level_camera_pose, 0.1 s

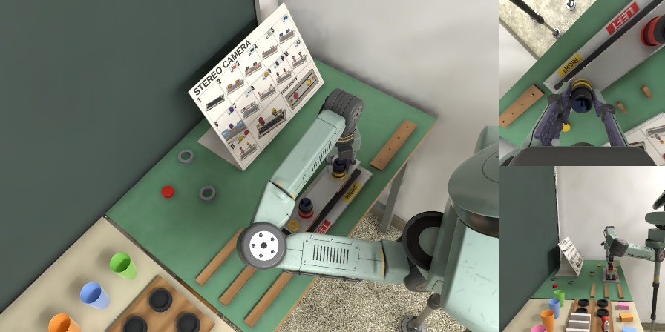R 118 1083 677, 0 100 0, -99 0 -16, 36. Base. Camera 2007, -10 84 54, 99 11 0
R529771419500600500401500484036 B500500500

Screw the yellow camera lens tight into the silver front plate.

R529771419500600500406500534026
